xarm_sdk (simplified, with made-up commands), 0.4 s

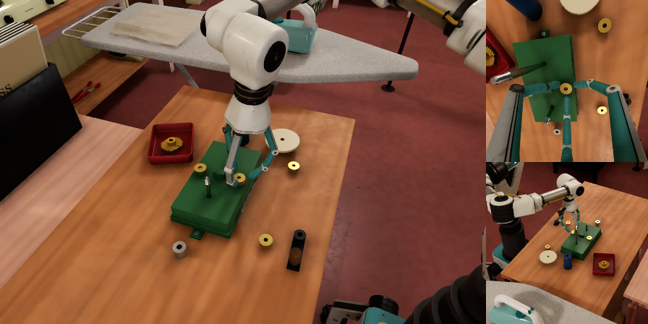R 512 -17 73, 10 1 -99, -85 51 -8, 33, tips 0 -23 199, 20 11 199, -20 11 199. Camera 286 424 598, 32 -64 -70, -90 -44 -1
arm.set_servo_cartesian([512.2, -17.4, 73.2, -175.3, 3.6, -120.6])
arm.set_gripper_position(159)
arm.move_thumb(0.0, -22.9, 198.8)
arm.move_index(19.5, 11.5, 198.9)
arm.move_middle(-19.7, 11.2, 199.3)

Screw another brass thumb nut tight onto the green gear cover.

arm.set_servo_cartesian([512.9, -17.6, 73.3, -174.3, -2.3, -61.8])
arm.set_gripper_position(167)
arm.move_thumb(0.0, -23.0, 198.7)
arm.move_index(20.4, 11.4, 199.3)
arm.move_middle(-19.9, 11.3, 199.4)
